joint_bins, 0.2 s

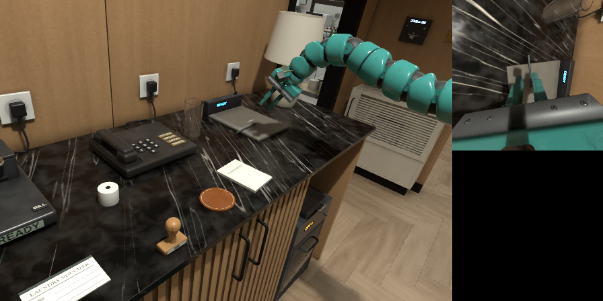R joints 75 25 -36 5 -3 -26 68, 797 -357 149, 49 15 -86, 83 20 51, 19. Torso joints 764. Camera 249 508 506, 55 -68 -48, -73 -67 12

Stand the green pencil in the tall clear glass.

115 115 129 137 85 124 121 44 129
